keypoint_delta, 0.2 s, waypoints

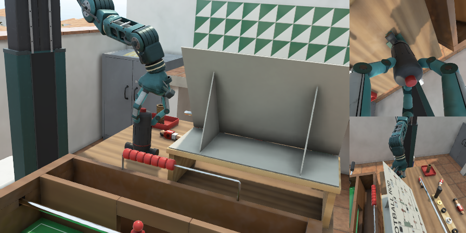R -78 347 1050, -29 96 0, -96 -29 -5, 50, tips 0 -35 152, 27 16 151, -29 17 152. Camera 480, 2 31 95, 100 -6 0

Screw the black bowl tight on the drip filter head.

R502500501485496498513504503t500506498i494496498m507495497
